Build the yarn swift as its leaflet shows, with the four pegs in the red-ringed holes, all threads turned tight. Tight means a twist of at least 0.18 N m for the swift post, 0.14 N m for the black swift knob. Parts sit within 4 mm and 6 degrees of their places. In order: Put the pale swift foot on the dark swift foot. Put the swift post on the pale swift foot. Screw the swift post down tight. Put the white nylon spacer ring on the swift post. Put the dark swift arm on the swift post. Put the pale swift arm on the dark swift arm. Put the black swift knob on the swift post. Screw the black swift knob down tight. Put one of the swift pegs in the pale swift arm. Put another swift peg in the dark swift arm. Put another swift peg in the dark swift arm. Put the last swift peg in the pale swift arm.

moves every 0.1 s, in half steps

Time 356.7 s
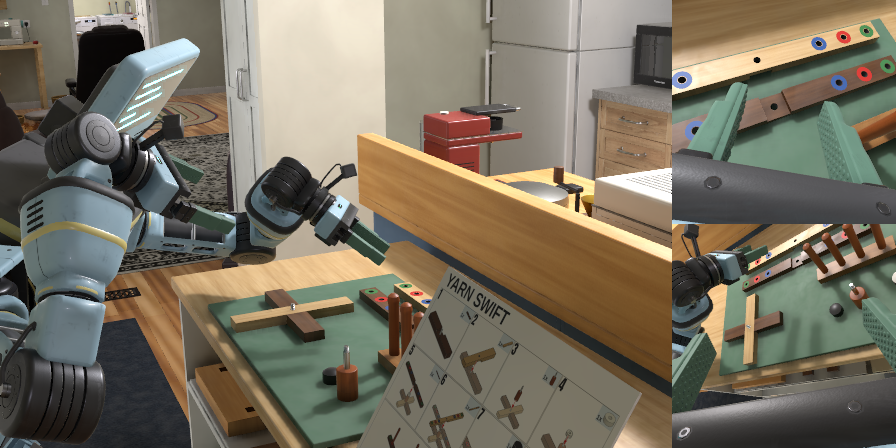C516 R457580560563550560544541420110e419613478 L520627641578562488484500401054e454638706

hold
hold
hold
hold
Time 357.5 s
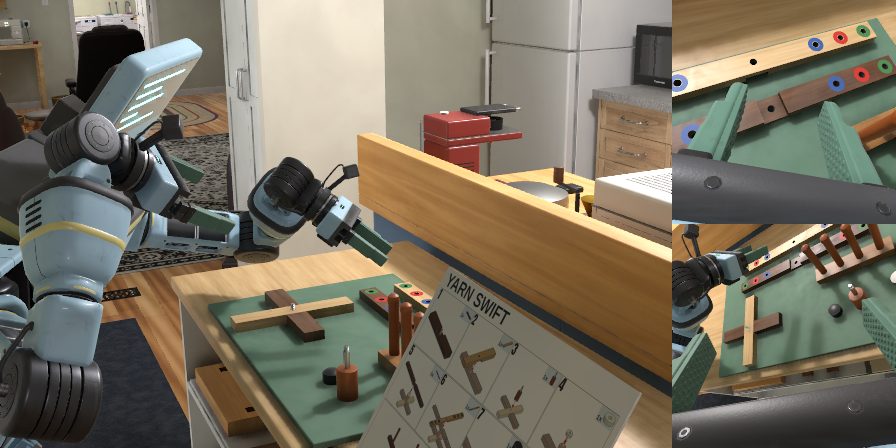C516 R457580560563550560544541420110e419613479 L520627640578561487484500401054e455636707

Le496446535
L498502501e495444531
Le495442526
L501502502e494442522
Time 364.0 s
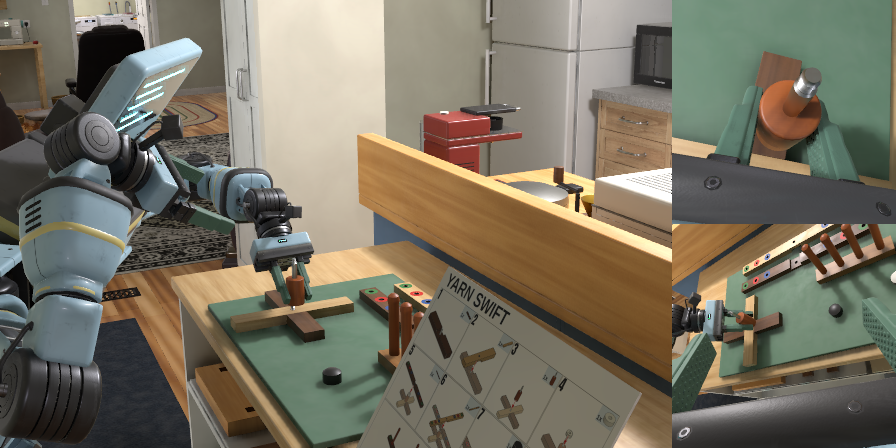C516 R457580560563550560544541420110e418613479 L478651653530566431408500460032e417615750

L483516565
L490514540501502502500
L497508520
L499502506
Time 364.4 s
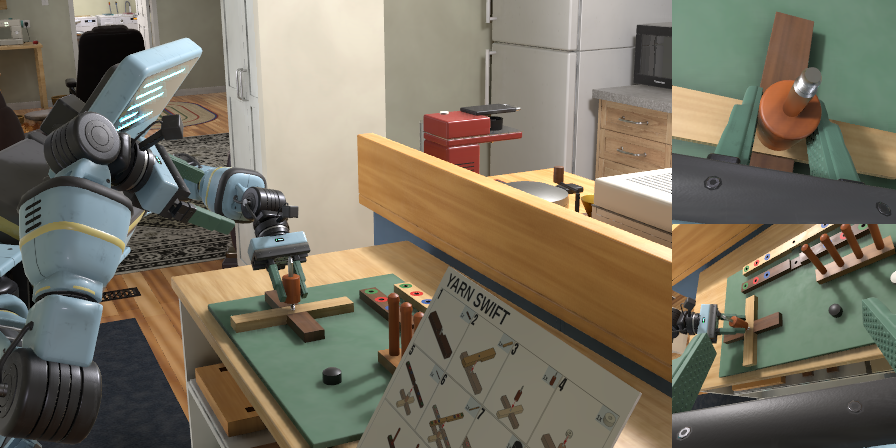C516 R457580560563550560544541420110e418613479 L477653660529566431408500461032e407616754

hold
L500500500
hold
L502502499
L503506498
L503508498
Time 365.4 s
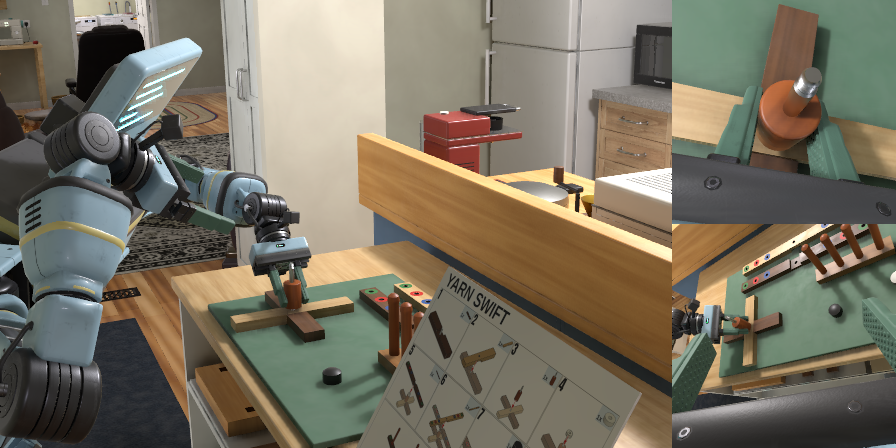C516 R457580560563550560544541420110e418613479 L477656660529566431408500461032e408616754

L500508500
hold
L500500500500500500500
hold
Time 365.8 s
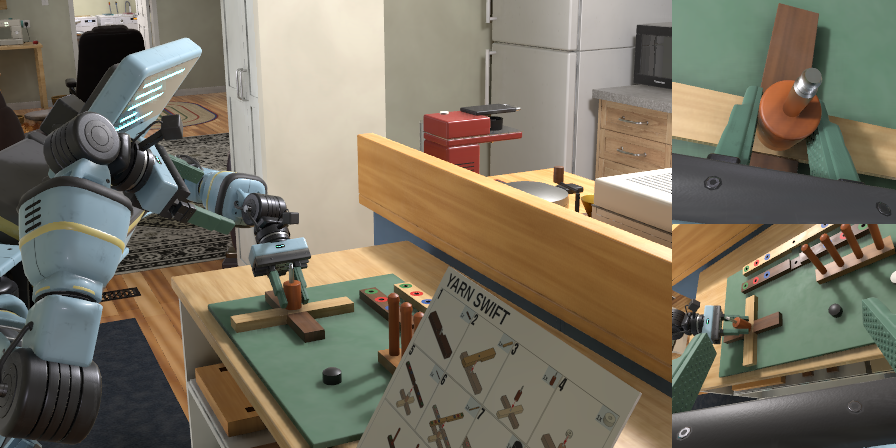C516 R457580560563550560544541420110e418613479 L477656660529566431408500461032e408616754

hold
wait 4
L500500500500500500519
hold
hold
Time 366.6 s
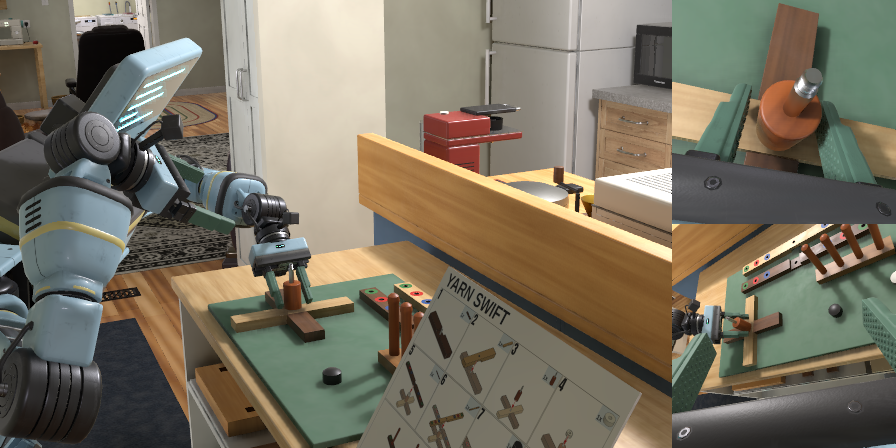C516 R457580560563550560544541420110e418613479 L477656660529566431408500461052e408616754

hold
L500500500502500503500
L498498501517500510500
L497496502538500517500
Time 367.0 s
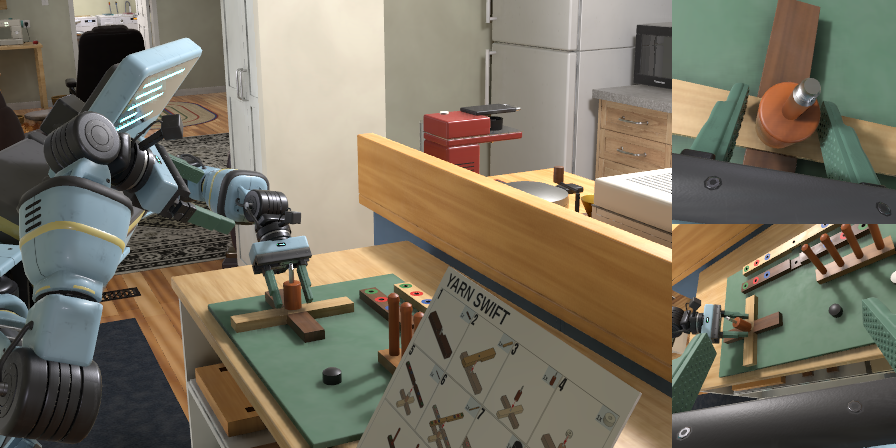C516 R457580560563550560544541420110e418613479 L477656660526573437408499461051e410616753

L499494506558500524500
L498490511571500532500
Re499500498 L498484514569482536500e609444429
L498484511556454535500e587444430
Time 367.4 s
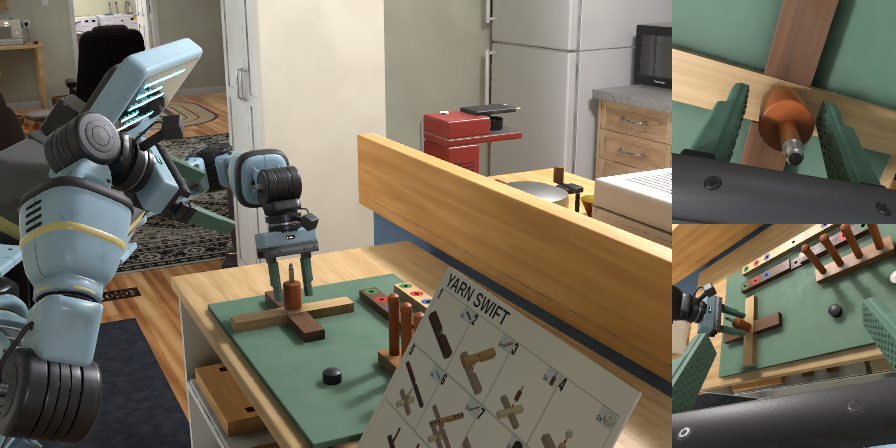C516 R457580560563550560544541420110e418613479 L476654662508598480413497451051e430608742

L497488510541428529500e563458441
L498492507527412520500e539470459
L498496504516404511500e519480478
L498498501506398505500
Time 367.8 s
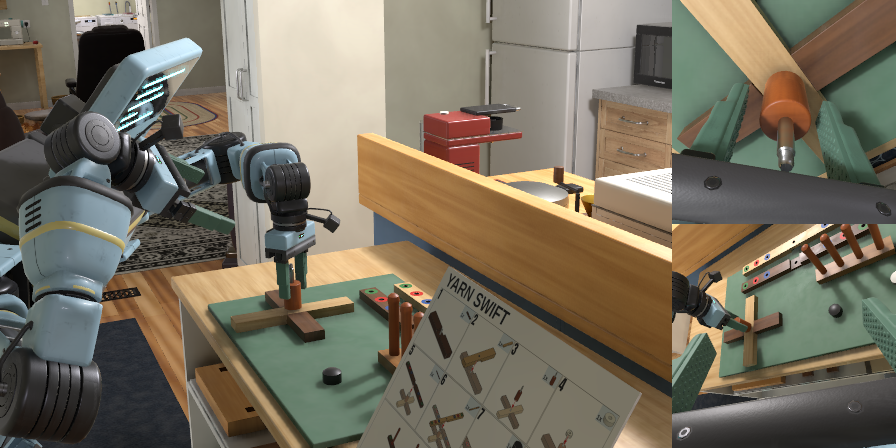C516 R457580560563550560544541420110e418612479 L475652663500600500462500407051e440600732

L498500501501398502500
L500500500500398500500e497488500
L500500500500400500500
L502500499500398500500
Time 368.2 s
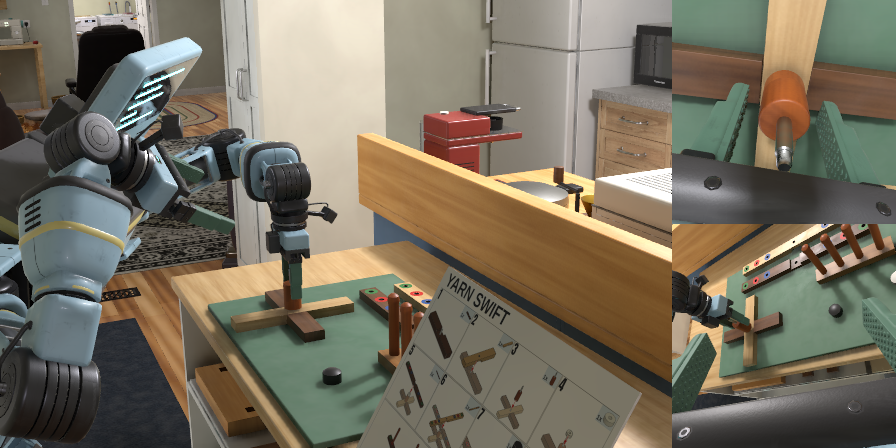C516 R457580560563550560544541420110e418612478 L475652663499600500538500408051e440598732

L500500500500398500500
L500500500502398499500e497488500
L500500500500400500500
L500500500500400500500
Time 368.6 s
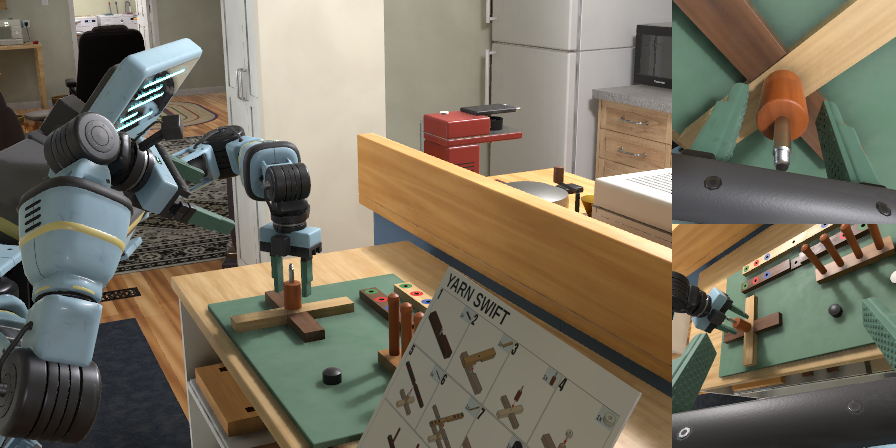C516 R457580560563550560544541420110e418613479 L475652663500600499592500460051e439597732

L501500502501412502500e499490498
L500500500501436502500
L500498500500460500500
L500500500
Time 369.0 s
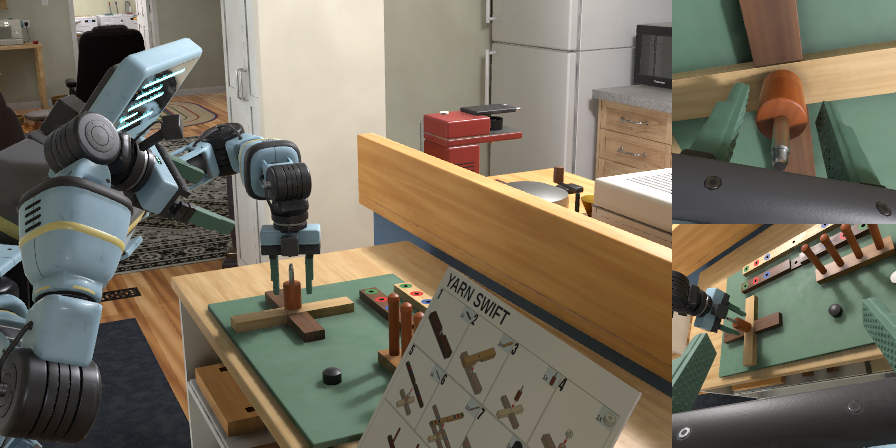C516 R457580560563550560544541420110e418612479 L475652663499600500600501502051e439596731

hold
hold
L500500500500500500491
L499500498
L498500497
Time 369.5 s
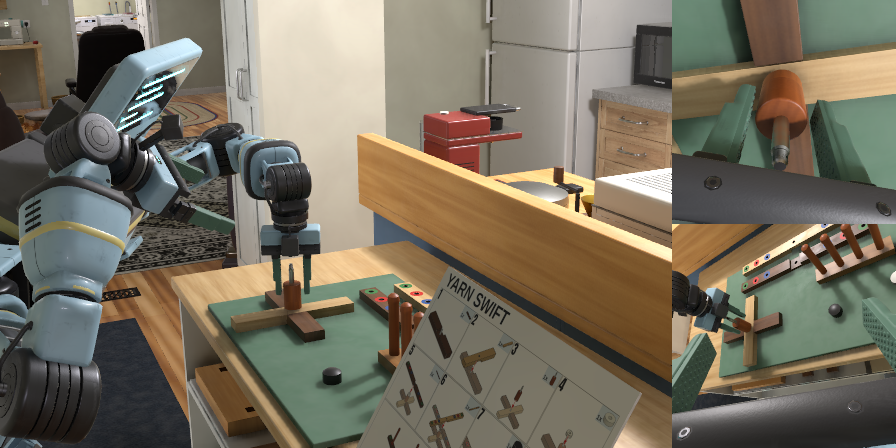C516 R457580560563550560544541420110e418613479 L475652663499600500600501502042e439596731

hold
hold
L500500500500500500460
L500500500500500500460
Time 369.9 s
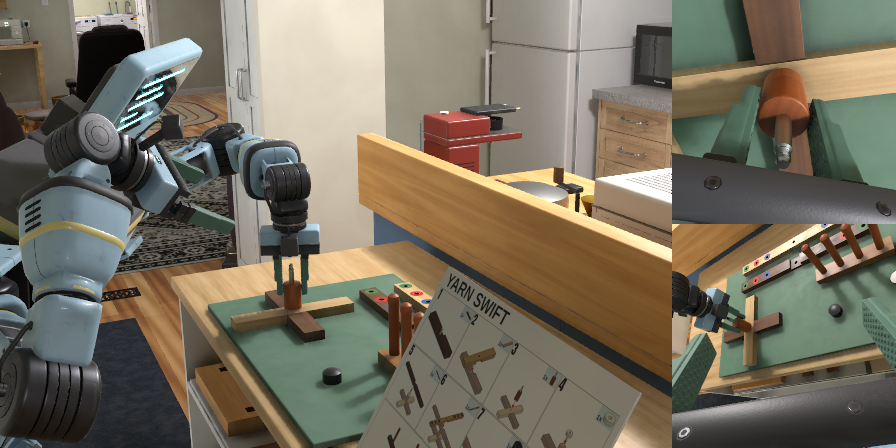C516 R457580560563550560544541420110e418613479 L475652663499600500600501502033e439595731

L500500500500500500490
L500500500500500500490
L500500500500500500490
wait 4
L500502500500548500500
L500502500500596500500e503510500
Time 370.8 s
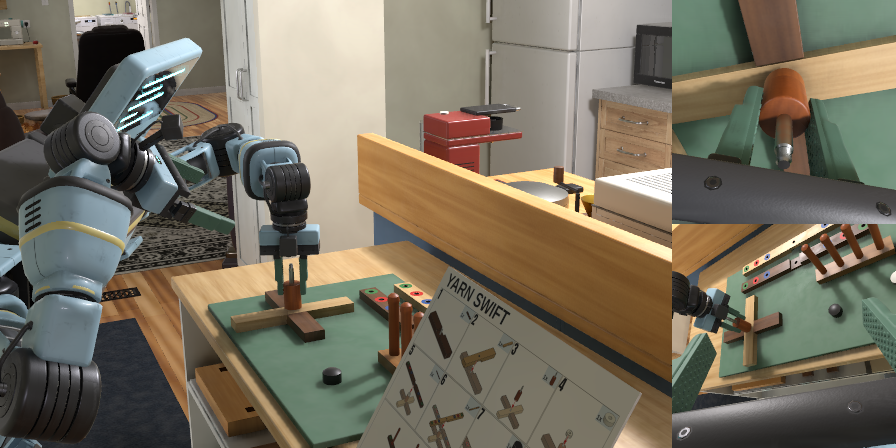C516 R457580560563550560544541420110e418612479 L475652663499600500599501487032e439596731

L500504500500614500500
L500506500500616500500e501508502
L500506500498614501500
L500506500498614501500
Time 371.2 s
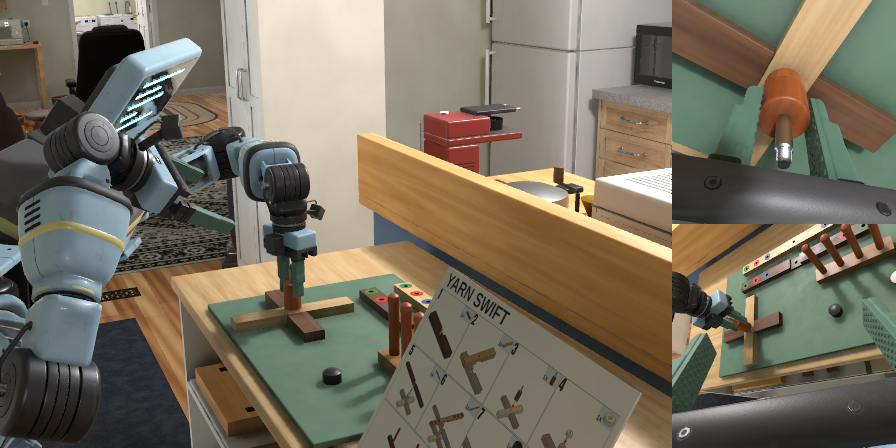C516 R457580560563550560544541420110e418613479 L475652663499600500555500416032e440598731

L502506499498614501500e503512500
L502506499498616501500
L502506499498616501500e501508502
L500506497498614501500
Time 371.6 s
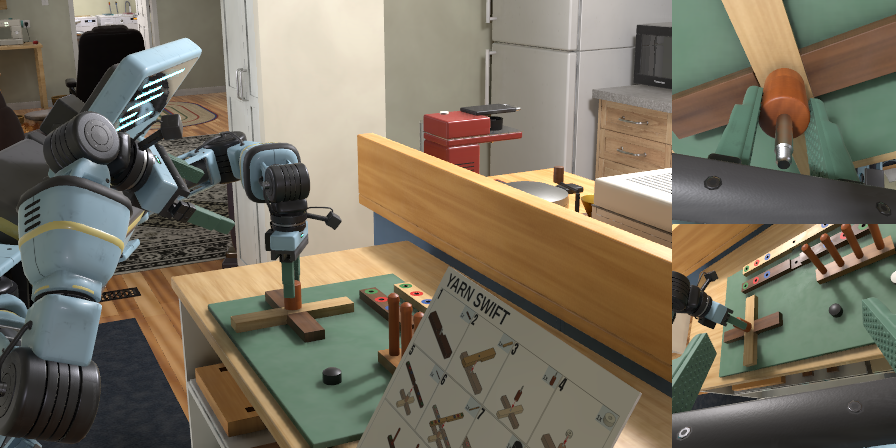C516 R457580560563550560544541420110e418612479 L475652663499600500470500404032e440600732

L500506497498612501500
L500506497498614501500e501510502
L500506497498614501500
L500506497498614501500
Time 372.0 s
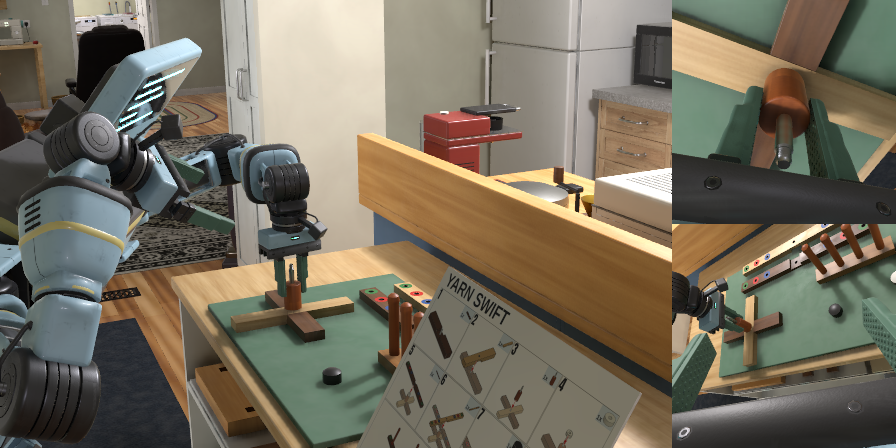C516 R457580560563550560544541420110e418613479 L475652663500600500408500460032e440602732

L500506497498616501500e503508498
L500506497500616503500
L500506497501614502500
L500506497498616501500e503510498
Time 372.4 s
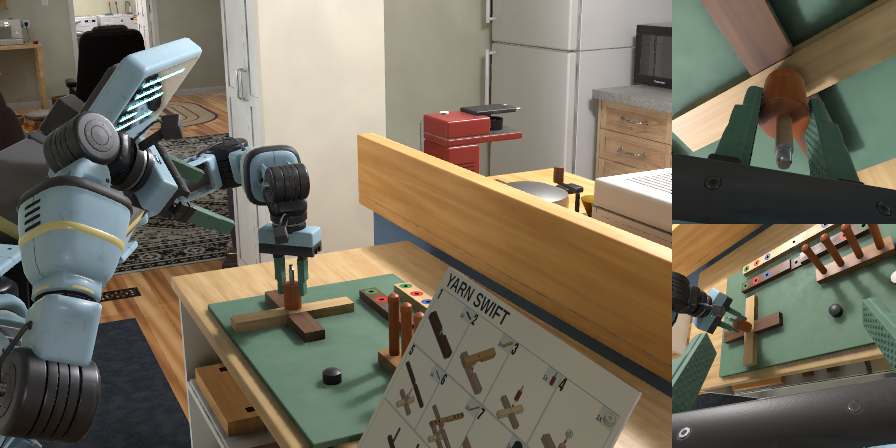C516 R457580560563550560544541420110e418612478 L475652663500600500410500544032e441604732

L499506498500616503500
L498506497501614502500
L499506498500614503500e503506498
L499506498500614503500
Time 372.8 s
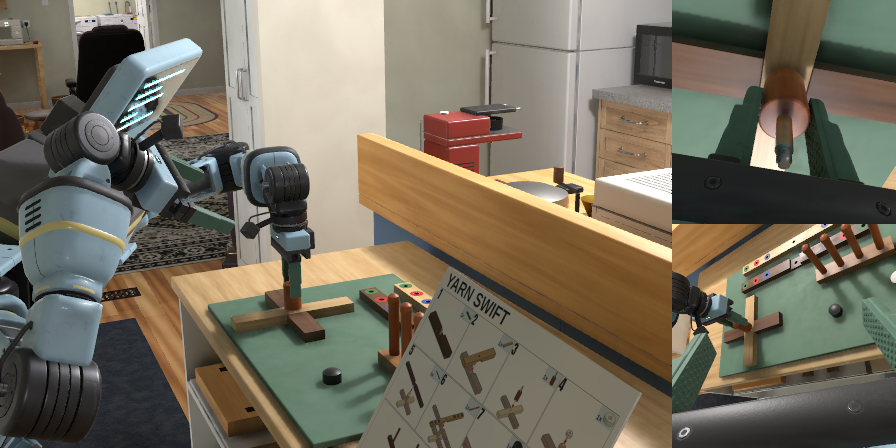C516 R457580560563550560544541420110e418612479 L475652663500600499476501597032e441605732

L499504498501616502500
L499502498501616502500e504506499
L499502498501614502500
L499500498500606500510
